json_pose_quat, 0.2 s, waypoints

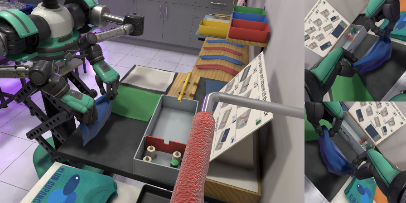R 450 -310 133, -1 0 -100, 89 46 0, 6, tips 16 34 125, 24 56 126, 7 55 125, -10 42 59, -22 40 54. L 425 -150 134, 0 -1 -100, -97 22 0, 5, tips 16 -38 124, 24 -57 126, 6 -60 125, -10 -42 59, -21 -40 54. Base. Camera 909 -796 664, -33 75 -57, 90 43 4
{"right": {"position": [0.450, -0.310, 0.133], "rotation": [0.004, -0.521, -0.854, 0.000], "gripper": 0.006, "thumb": [0.016, 0.034, 0.125], "index": [0.024, 0.056, 0.126], "middle": [0.007, 0.055, 0.125], "ring": [-0.010, 0.042, 0.059], "little": [-0.022, 0.040, 0.054]}, "left": {"position": [0.425, -0.150, 0.134], "rotation": [0.001, 0.624, -0.782, 0.003], "gripper": 0.005, "thumb": [0.016, -0.038, 0.124], "index": [0.024, -0.057, 0.126], "middle": [0.006, -0.060, 0.125], "ring": [-0.010, -0.042, 0.059], "little": [-0.021, -0.040, 0.054]}, "base": [0.000, 0.000, 0.000]}

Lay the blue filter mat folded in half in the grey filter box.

{"right": {"position": [0.455, -0.310, 0.113], "gripper": 0.001, "thumb": [0.016, 0.041, 0.122], "index": [0.023, 0.052, 0.125], "middle": [0.006, 0.052, 0.124], "little": [-0.021, 0.041, 0.053]}, "left": {"position": [0.431, -0.150, 0.115], "gripper": 0.000, "thumb": [0.016, -0.042, 0.123], "index": [0.024, -0.054, 0.125], "middle": [0.006, -0.059, 0.125], "ring": [-0.010, -0.042, 0.058]}}
